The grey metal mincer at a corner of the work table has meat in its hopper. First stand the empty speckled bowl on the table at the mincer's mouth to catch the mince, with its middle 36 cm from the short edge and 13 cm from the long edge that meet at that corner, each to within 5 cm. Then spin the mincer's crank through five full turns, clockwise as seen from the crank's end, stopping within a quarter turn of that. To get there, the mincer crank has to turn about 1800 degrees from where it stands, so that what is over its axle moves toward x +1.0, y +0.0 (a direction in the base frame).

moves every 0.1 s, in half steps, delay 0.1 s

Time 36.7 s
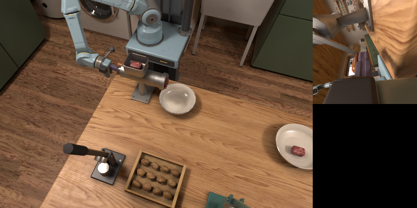C558 R456725441593513465489599506000e408648494

R526398556
R516386529
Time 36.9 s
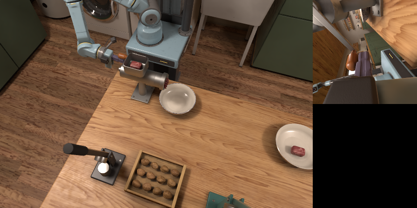C558 R459716448593513465488599505000e413639501

R509382511
R503384488
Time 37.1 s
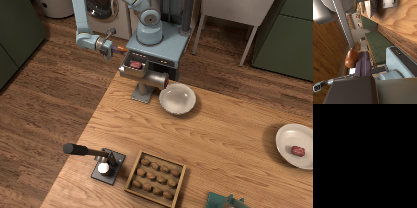C558 R459705451593513465488599505000e421629507

R500386466
R494394445
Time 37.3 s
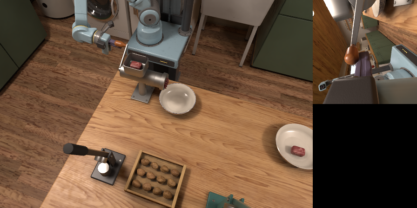C558 R458691448593513465488599506000e432619510

R487406427
R476428408
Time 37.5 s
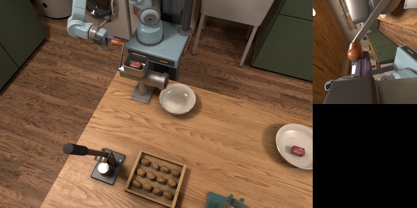C558 R457683443593513466488599505000e435618510

R467448396
R463470387
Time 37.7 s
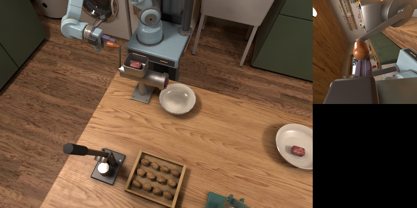C558 R454677434593513466488599505000e436617507

R462494383
R463520387
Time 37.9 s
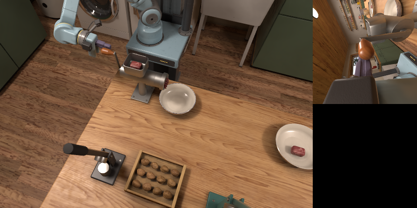C558 R450675423593513466488599505000e433620501

R463542391
R468564404
